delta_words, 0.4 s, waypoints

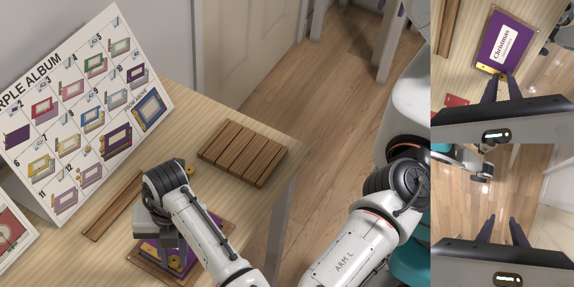R 442 927 1199, 0 100 0, -84 0 55, 42. L -79 1040 558, 0 100 0, 100 0 1, 24. Base. Camera 1915, 0 77 63, 100 0 0

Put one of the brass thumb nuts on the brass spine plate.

R right 0 L left 1 down 1 cw 49 close 10 B500500500
